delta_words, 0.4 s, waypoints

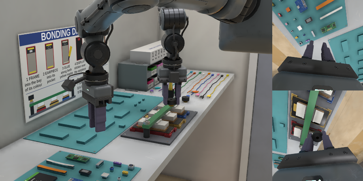R 125 371 1198, 1 100 0, 99 -1 11, 32. L -109 363 939, 0 100 0, -51 0 86, 30. Base. Camera 476, 0 27 96, 100 0 0

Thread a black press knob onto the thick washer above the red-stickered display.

R left 70 near 65 tipaway 0 close 5 L up 1 tipaway 0 B500500500
